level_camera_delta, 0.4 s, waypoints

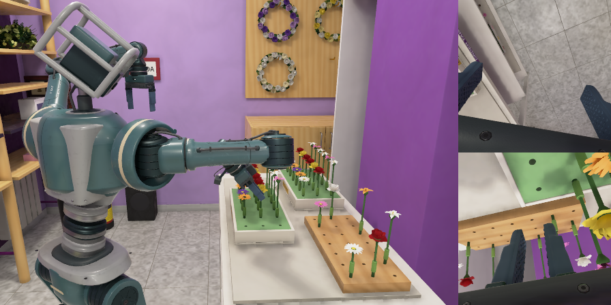R 106 453 1091, 63 77 2, -4 0 100, 22. L -338 174 1300, 0 100 0, -83 0 55, 110. Base. Camera 639, 0 26 96, 100 0 0

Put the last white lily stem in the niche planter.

R622481420499501494500 L500500500500500500500 B500500500
